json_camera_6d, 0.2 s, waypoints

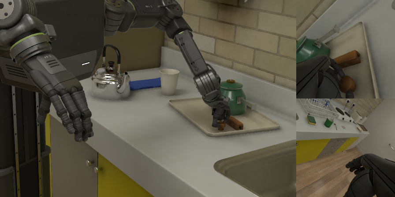R -136 43 779, -4 95 32, 84 20 -50, 81, tips 13 -10 103, 18 89 104, 3 90 105, -11 90 102, -24 88 86. L 254 97 1684, -4 95 31, -64 21 -74, 19, tips 14 -18 91, 14 -61 92, 6 -36 62, -9 -34 55, -18 -33 50. Base. Camera 626, 4 -95 -31
{"right": {"position": [-0.136, 0.043, 0.779], "rotation": [0.542, -0.246, 0.804, 0.840, 0.201, -0.505], "gripper": 0.081, "thumb": [0.013, -0.010, 0.103], "index": [0.018, 0.089, 0.104], "middle": [0.003, 0.090, 0.105], "ring": [-0.011, 0.090, 0.102], "little": [-0.024, 0.088, 0.086]}, "left": {"position": [0.254, 0.097, 1.684], "rotation": [0.769, 0.228, -0.597, -0.638, 0.215, -0.739], "gripper": 0.019, "thumb": [0.014, -0.018, 0.091], "index": [0.014, -0.061, 0.092], "middle": [0.006, -0.036, 0.062], "ring": [-0.009, -0.034, 0.055], "little": [-0.018, -0.033, 0.050]}, "base": [0.000, 0.000, 0.000]}

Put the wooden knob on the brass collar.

{"right": {"position": [-0.137, 0.043, 0.779], "rotation": [0.542, -0.246, 0.804, 0.840, 0.200, -0.505], "gripper": 0.081, "thumb": [0.013, -0.010, 0.103], "index": [0.018, 0.089, 0.104], "middle": [0.003, 0.090, 0.105], "ring": [-0.011, 0.090, 0.102], "little": [-0.024, 0.088, 0.086]}, "left": {"position": [0.253, 0.097, 1.685], "rotation": [0.769, 0.227, -0.598, -0.638, 0.216, -0.739], "gripper": 0.011, "thumb": [0.014, -0.024, 0.091], "index": [0.014, -0.057, 0.092], "middle": [0.006, -0.036, 0.062], "ring": [-0.009, -0.034, 0.055], "little": [-0.018, -0.033, 0.049]}, "base": [0.000, 0.000, 0.000]}
